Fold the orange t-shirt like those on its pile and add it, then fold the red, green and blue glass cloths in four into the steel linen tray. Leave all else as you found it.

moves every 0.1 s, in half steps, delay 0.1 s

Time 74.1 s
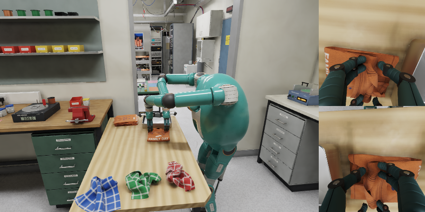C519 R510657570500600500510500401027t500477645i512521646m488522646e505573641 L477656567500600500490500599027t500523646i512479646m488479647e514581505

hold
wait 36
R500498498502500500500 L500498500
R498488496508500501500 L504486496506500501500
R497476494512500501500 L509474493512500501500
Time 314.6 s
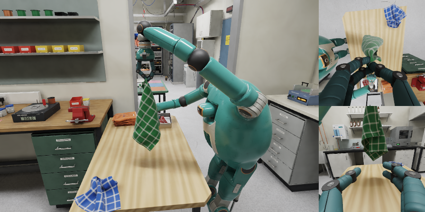C519 R484622527504500400400500496049t500466646i512533646m488533647e549618618 L483541476500600500400500504000t500502641i512491645m488499643e540518446

hold
hold
hold
hold
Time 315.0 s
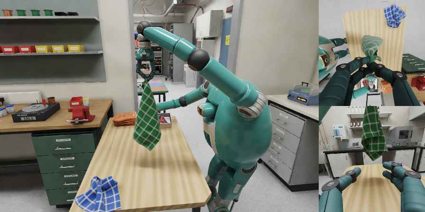C519 R484622527504500400400500496049t500466646i512533646m488533647e549618618 L483541476500600500400500504000t500502641i512491645m488499643e540518446

hold
hold
hold
hold
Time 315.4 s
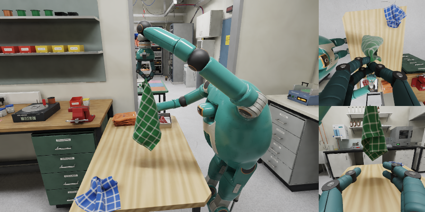C519 R484622527504500400400500496049t500466646i512533646m488533647e549618618 L483541476500600500400500504000t500502641i512491645m488499643e540518446

hold
hold
R500500496e503508494 L500500500500494500500
R501498492500502500500e505514493 L500500500500488500500
R501496488500504500500e507514493 L500500500500486500500
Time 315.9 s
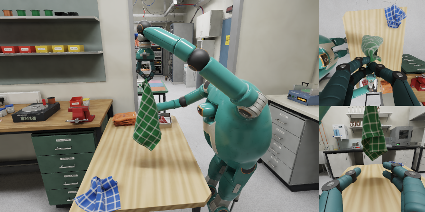C519 R484622527503500400400500497049t500466646i512533646m488533647e549618618 L483541476500600500400500501000t500502641i512491645m488499643e541518446

R502494486500504500500e507512495 L500500500500484500500
R502492486500504500500 L500498500500480500500
R504496484500504500500 L498500498500478500500
R504494482500506500500 L500500500500476500500
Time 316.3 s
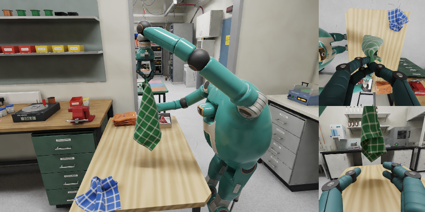C519 R484620524500500400400500500049t500466646i512533646m488533647e550621617 L482541476500600500401500488000t500502641i512491645m488499642e541518447

R502492480500506500500 L500500500500476500500
R502492480500506500500 L500500500500474500500
R503492478500506500500 L500500500500472500500
R503492478500506500500 L500500500500472500500
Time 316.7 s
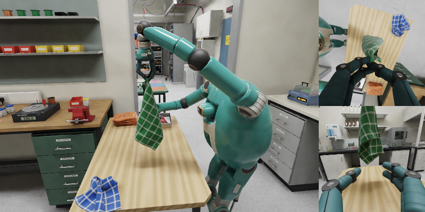C519 R484619520497500400400500503049t500466646i512533646m488533647e550621617 L482541476500600500404500472000t500502641i512491645m488499642e541518447

R505490478500506500500 L500500500500472500500
R503490478500506500500 L500500500500472500500
R503492478500508500500 L500500500500472500500
R503492478500508500500 L500500500500472500500
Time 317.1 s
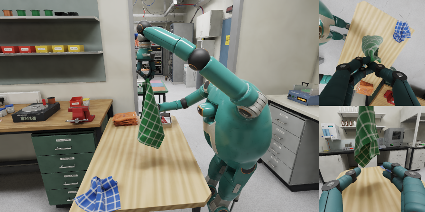C519 R485617515491500400400500509049t500466646i512533646m488533647e551621617 L482541476500600500413500450000t500502641i512491645m488500642e541518447

R504492480500506500500 L500500500500472500500
R502492480500506500500 L500500500500472500500
R502492480500506500500 L500500500500474500500
R502492482500506500500 L500500500500476500500
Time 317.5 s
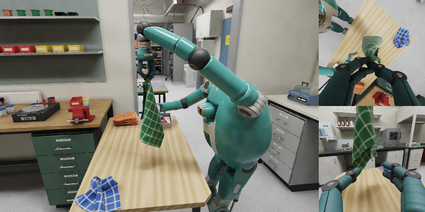C519 R486615511486500401401500514049t500466646i512533646m488533647e550621616 L482541476500600500426500433000t500502641i512491645m488500642e541517447

R502494482500504500500 L500500500500478500500
R502496484500504500500 L500500498500480500500
R502494486500504500500 L500500498500482500500
R501494488500504500500 L500498500500484500500
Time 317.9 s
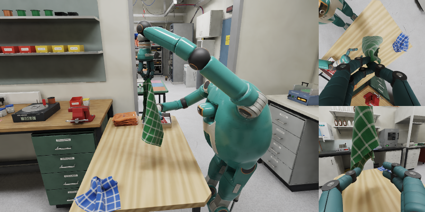C519 R486614507483500401401500517049t500466646i512533646m488533647e549621616 L482541476500600500437500422000t500502641i512491645m488500642e541517447

R501496490 L500498502500488500500
R500498496500502500500
hold
hold
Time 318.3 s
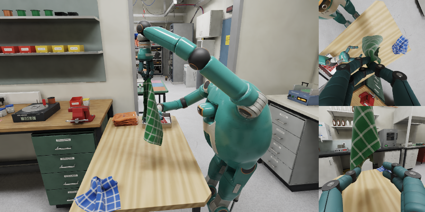C519 R486613505481500402402500519049t500466646i512533646m488533647e549620616 L482541476500600500443500418000t500502641i512491645m488500642e541517447

hold
hold
hold
hold
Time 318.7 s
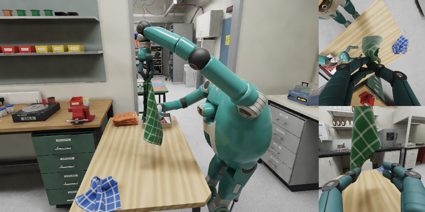C519 R486613506481500402402500519049t500466646i512533646m488533647e549620616 L482541476500600500443500418000t500502641i512491645m488500642e541517447

hold
hold
hold
hold
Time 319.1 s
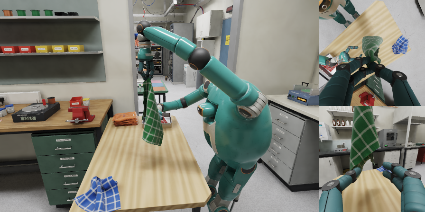C519 R486613506481500402402500519049t500466646i512533646m488533647e549620616 L482541476500600500443500418000t500502641i512491645m488500642e541517447

hold
hold
hold
hold
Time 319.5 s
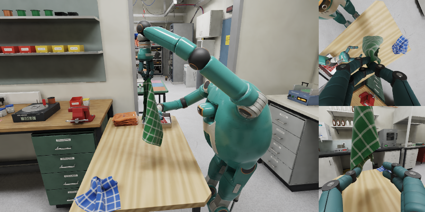C519 R486613506481500402402500519049t500466646i512533646m488533647e549620616 L482541476500600500443500418000t500502641i512491645m488500642e541517447

hold
hold
hold
hold
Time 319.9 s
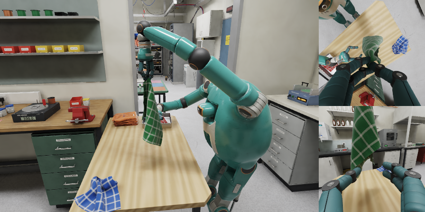C519 R486613506481500402402500519049t500466646i512533646m488533647e549620616 L482541476500600500443500418000t500502641i512491645m488500642e541517447

hold
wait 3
R498502496498498502500
R497504492496498503500t500501500m500499500
R493506487493498505500i500499500
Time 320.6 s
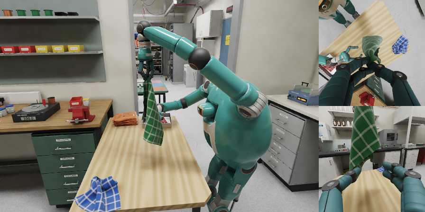C519 R486613505482499402402499518049t500466646i512533646m488533647e549621616 L482541476500600500443500418000t500502641i512491645m488500642e541517447

R492508485491496507500i500499500
R490508481489496509500t500501500
R490508481489496511500m500499500
R490508481489496511500t500504499i500497500m500496499
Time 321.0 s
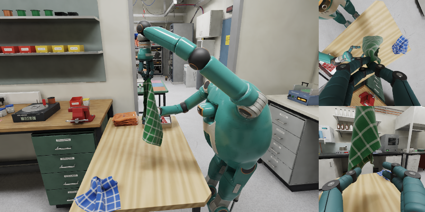C519 R484614502485491402401495516048t500467646i512532646m488532647e549628609 L482541476500600500443500418000t500502641i512491645m488500642e541517447

R488508480489496511500t500501500i500498500m500498500
R488508478489494509500t500503500i500498500m500497500
R490508479489494509500t500500501i500499500m500500501
R490508481489496509500m500501500
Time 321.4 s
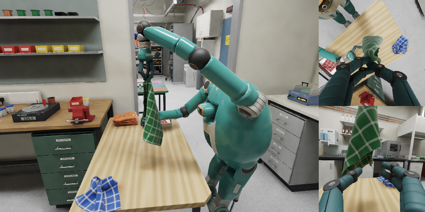C519 R482616498489483402401489513043t500469645i512530646m488529647e548634599 L482541476500600500443500418000t500502641i512491645m488500642e541517447

R492508483491498509500m500500499
R493506487493498507500m500500499
R495504489495498505500
R497502494t500501499
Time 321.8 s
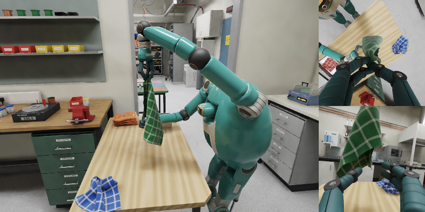C519 R480617494493475403402484511043t500469646i512529646m488529646e547637590 L482541476500600500443500418000t500502641i512491645m488500642e541517447

hold
hold
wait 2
R500500500498500500500
hold
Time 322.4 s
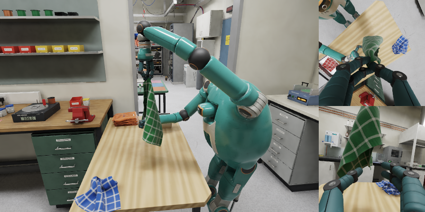C519 R480617493493475404402483511042t500470645i512529646m488529646e547638589 L482541476500600500443500418000t500502641i512491645m488500642e541517447

R499498494t500503500i500497500m500498500
R499496488t500501500i500498500
R500494484t500504500i500497500m500497500e490494497
R500492480t500500501i500499500m500499500
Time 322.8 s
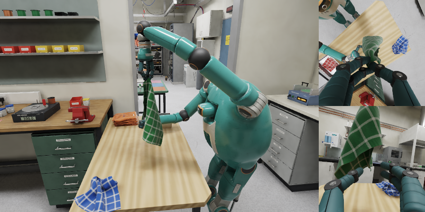C519 R480617492493474404402483511039t500472645i512528646m488528646e547638588 L482541476500600500443500418000t500502641i512491645m488500642e541517447

R499492478t500499500
R499494476t500499500
R499492478m500500501
R499492478m500501500
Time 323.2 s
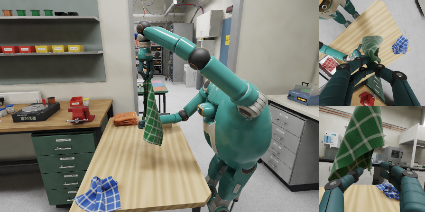C519 R480615487493474404402483511038t500472645i512527646m488527646e545637586 L482541476500600500443500418000t500502641i512491645m488500642e541517447

R500494482t500504500i500498500m500498500
R500496486t500501500i500501500m500500501
Rt500503500i500497500m500497500
R500498498t500499500i500500501m500499500
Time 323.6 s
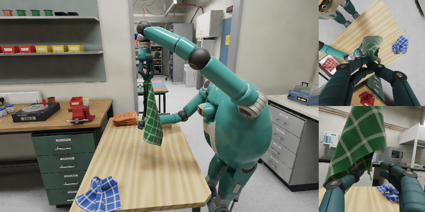C519 R480614483493474404402483511036t500474645i512526646m488527647e543637584 L482541476500600500443500418000t500502641i512491645m488500642e541517447

Rt500504500i500497500m500496500
R500500500t500503499m500497499
Rt500512496i500491497m500490497
Rt500503499i500497499m500497499
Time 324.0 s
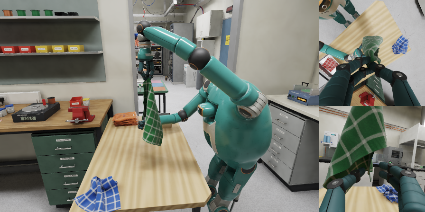C519 R480614483493474404402483511030t500477645i512524647m488524647e543637583 L482541476500600500443500418000t500502641i512491645m488500642e541517447

Rt500509497i500492498m500493498
Rt500499501i500500501m500501501
Rt500505499i500495499m500496499
Rt500498503i500499502m500499502
hold
Rt500502500i500498500m500498500
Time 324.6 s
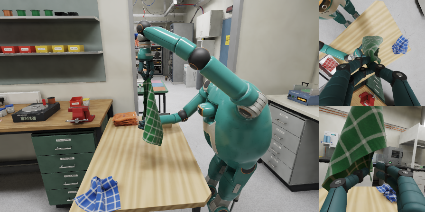C519 R480614483493474404402483511015t500485643i512517645m488517645e543637583 L482541476500600500443500418000t500502641i512491645m488500642e541517447

Rt500514494i500489496m500490496
Rt500504500i500495500m500496500
Rm500499502
Rt500497502i500502501m500502501
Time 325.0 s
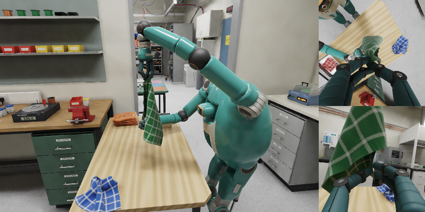C519 R480614483493474404402483511002t500492642i512510644m488511644e543637583 L482541476500600500443500418000t500502641i512491645m488500642e541517447

Rt500510496i500492497m500492497
Rt500519491i500485494m500485494
Rt500499501i500500501m500501501
Rt500507497i500493498m500494498
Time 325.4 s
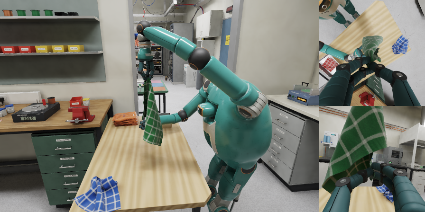C519 R480614483493474404402483511000t500495642i512507644m488507644e543637583 L482541476500600500443500418000t500502641i512491645m488500642e541517447

Rt500518490i500484493m500485493
Rt500524485i500479489m500480490
Rm500480490
hold
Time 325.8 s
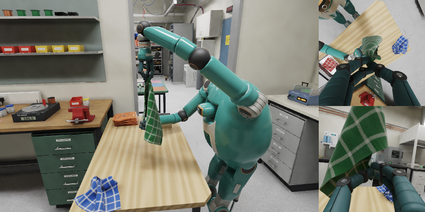C519 R480614483493474404402483511000t500496642i512506645m488506644e543637583 L482541476500600500443500418000t500502641i512491645m488500642e541517447

Ri500480489
hold
hold
hold
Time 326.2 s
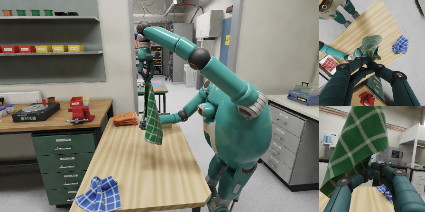C519 R480614483493474404402483511000t500496642i512506645m488506644e543637583 L482541476500600500443500418000t500502641i512491645m488500642e541517447

hold
hold
hold
hold
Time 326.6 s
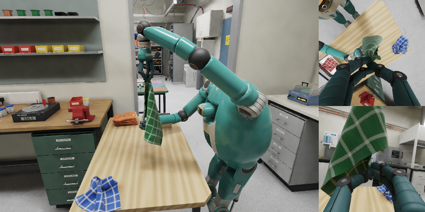C519 R480614483493474404402483511000t500496642i512506645m488506644e543637583 L482541476500600500443500418000t500502641i512491645m488500642e541517447

hold
R500498504504500500500 L502502498500510500500
R499496508506500499500 L502506496500522500500
R499494510508500499500 L501506494500530500500
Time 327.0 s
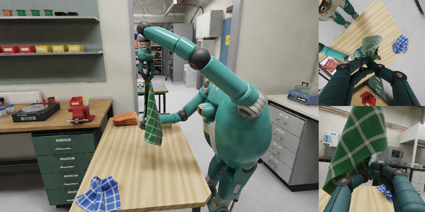C519 R480614484493475403402483511000t500496642i512506645m488506644e543636584 L483541476500600500439500421000t500502641i512491645m488500642e541517446

R501496510508500499500t500522485 L501506494500530500500
R501494510510500499500 L501506494500530500500
R501496512510500499500 L503506494500530500500
R500494514510500499500 L503506494500532500500
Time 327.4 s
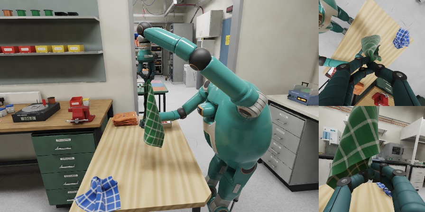C519 R480613486493482402402483510000t500497642i512506645m488506644e541633589 L483543475500600500422500437000t500502641i512491645m488500642e541517443

R500496514512500499500 L503506492500532500500
R498496514512500499500 L501506492500532500500
R498496514512500499500 L501506492500532500500
R500494514512498499500 L503508492500532500500
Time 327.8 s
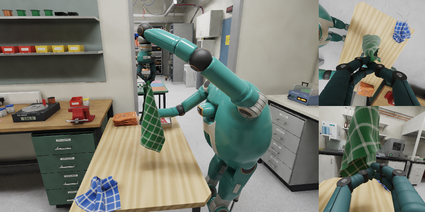C519 R479612489493490401402483509000t500497642i512506645m488506644e540629595 L483544473500600500410500457000t500502641i512491645m488500642e541518440

R500494516514500500500 L503508492500532500500
R500494518516500500500 L503506490500532500500
R500494516516500500500 L503508492500532500500
R500494516514500500500e484456530 L503508492500532500500
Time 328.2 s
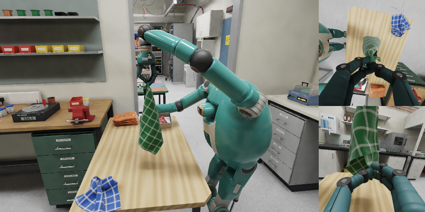C519 R480611493493501400402482506000t500497642i512506645m488506644e537622601 L484546471500600500402500480000t500502641i512491645m488500642e541518437

R500492516514498498500e484454530 L503508490500534500500
R500492518516498498500e487456527 L503508490500534500500e504500486
R500492518518500500500 L503510490500534500500e504500484
R500490518518500500500 L503510492500534500500
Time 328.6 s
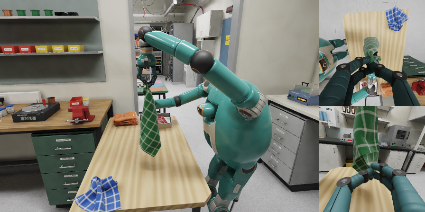C519 R480610496494512401402483504000t500497642i512506645m488506644e534613607 L484548470500600500400500504000t500502641i512491645m488500642e541519433

R500492518518500498500 L503512492500536500500
R500492518518500498500 L501514490500536500500
R500490518518500498500 L503510490500534500500
R500490518518500498500 L503512492500534500500
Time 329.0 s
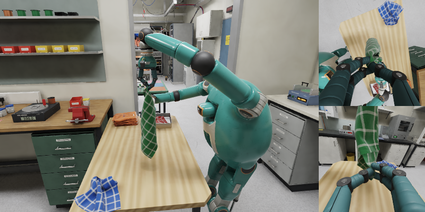C519 R479609500494524403402483502000t500497642i512506645m488506644e532603612 L485550468500600500404500527000t500501640i512491645m488501642e542520429

R502490518520500498500 L503512492500536500500
R500488520520500500500 L503512490500536500500
R500488518520500500500 L503514490500536500500
R500490516518500498500 L503514492500534500500
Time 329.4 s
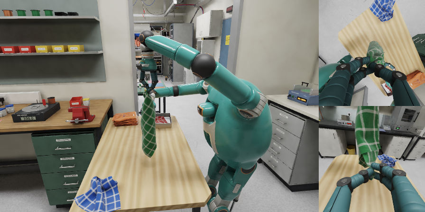C519 R479606504494539408401483500000t500497641i512506645m488506644e531593615 L486553466500600500416500554000t500501640i512491645m488501642e541522426

R500488518520500498500 L503514492500534498500m500513493
R502488518520500498500 L503514494500536498500
R502488516520500498500 L503516494500536500500
R500488516520498498500 L503516494500536500500
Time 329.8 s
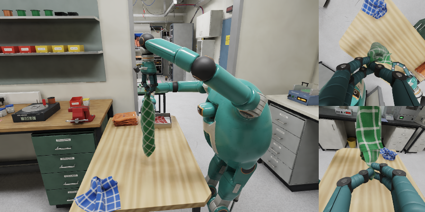C519 R480604508494552415401485497000t500497641i512506645m488506644e529585616 L486556465500600500433500574000t500501640i512491645m488501642e541524423

R500486516520498498500t500521486 L503514492500536500500
R500486514520500498500 L503516492500536500500
R500486514520500500500 L503516494500536500500
R502486514520500498500 L502516496500534500500
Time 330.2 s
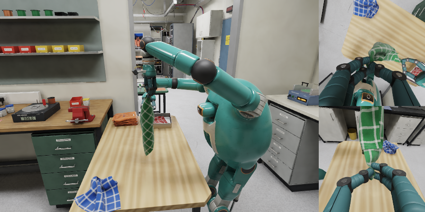C519 R480602512495564423401486495000t500497641i512506645m488506644e527577615 L487559463500600500455500589000t500501640i512491645m488501642e540527419

R500486516520500498500 L502516496502536500500
R500486514520500498500 L502516496502536500500e502506486
R501486512520500498500 L503518494500536500500
R503486512520500500500 L502518496500534500500
